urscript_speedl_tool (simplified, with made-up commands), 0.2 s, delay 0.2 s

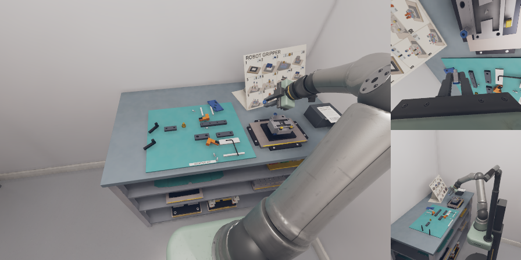R 327 485 593, -38 79 48, -12 47 -87, 18. Base. Head -9 49. Camera 660, 0 75 66, 100 0 0

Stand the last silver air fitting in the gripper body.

speedl(in_tool([0.190, -0.051, -0.063, 0.01, -0.83, 1.04]), a=5)
rq_move(255)
set_base([0.000, 0.000, 0.00])
set_head([0.00, 0.00])
